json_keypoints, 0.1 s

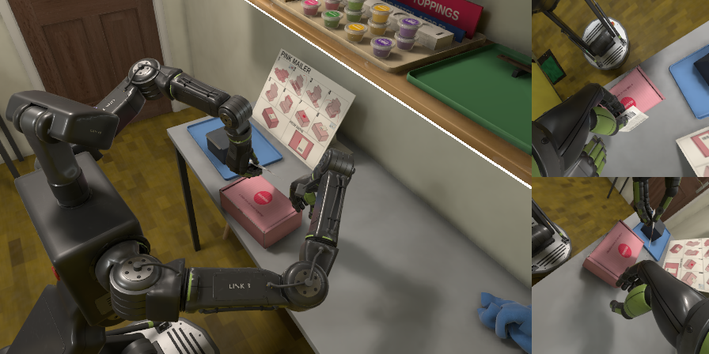R 525 -171 946, 2 -17 -99, -5 98 -17, 30, tips 15 25 125, 21 69 125, 4 70 126, -12 70 122, -27 72 109. L 486 12 1012, 70 -1 -71, 71 -3 70, 0, tips 15 -40 124, 21 -53 125, 4 -51 124, -13 -48 122, -28 -49 109. Base. Camera -25 -697 1775, 45 58 -68, 79 -62 0
{"right": {"points": [522.1, -151.1, 1063.9, 525.8, -195.4, 949.7, 523.5, -146.6, 941.4], "thumb": [15.1, 24.9, 124.5], "index": [20.9, 69.2, 125.0], "middle": [3.9, 69.6, 125.6], "ring": [-12.5, 69.9, 121.8], "little": [-27.1, 71.8, 109.4]}, "left": {"points": [401.7, 13.3, 1097.5, 492.9, 11.9, 1018.9, 478.6, 12.5, 1004.9], "thumb": [15.5, -40.1, 123.6], "index": [21.1, -52.8, 125.0], "middle": [4.4, -50.7, 124.4], "ring": [-12.7, -47.9, 122.0], "little": [-27.9, -49.1, 109.2]}, "base": [0.0, 0.0, 0.000]}

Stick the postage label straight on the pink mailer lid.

{"right": {"points": [522.0, -151.5, 1063.7, 525.8, -195.7, 949.4, 523.5, -146.9, 941.2], "thumb": [15.2, 24.6, 124.6], "index": [20.9, 69.4, 125.0], "middle": [4.6, 69.2, 125.1], "ring": [-12.5, 69.8, 121.9], "little": [-27.1, 71.7, 109.4]}, "left": {"points": [393.7, -15.5, 1075.7, 485.2, -17.2, 997.5, 471.0, -16.7, 983.4], "thumb": [14.6, -46.1, 121.6], "index": [20.2, -49.5, 123.7], "middle": [4.2, -48.8, 123.6], "ring": [-12.7, -48.5, 121.9], "little": [-27.8, -49.5, 109.2]}}
